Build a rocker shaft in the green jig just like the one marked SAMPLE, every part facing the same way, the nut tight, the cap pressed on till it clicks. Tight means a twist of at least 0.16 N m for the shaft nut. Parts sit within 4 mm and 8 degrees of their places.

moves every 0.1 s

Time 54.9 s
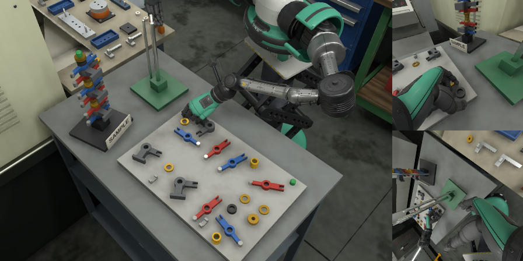C551 R464709565552516416459591492096t515488623i521606624m504606625r487607622l472604602e501713666 L491760485473588538581500558030t515484624i515422626m506456574r490459566l478461560e594693437

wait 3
Li500501499
hold
hold
Lt500495500i500504500
hold
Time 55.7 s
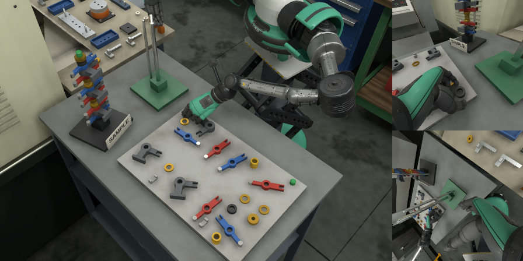C551 R464709565552516416459591492096t515488623i521606624m504606625r487607622l472604602e501713666 L491760485472588538581500558026t515482624i515425625m506456574r490459566l478461560e594693437

Lt500495500
Lt500501500i500504500
hold
Li500504500
Li500504500
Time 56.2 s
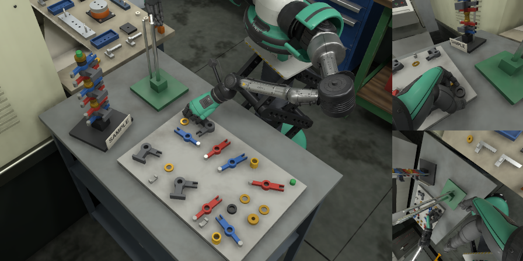C551 R464709565552516416459591492096t515488623i521606624m504606625r487607622l472604602e501713666 L491760485472588538581500558023t515482624i515430625m506457574r490459566l478461560e594693437

hold
Li500504500
Li500504500
Li500504500
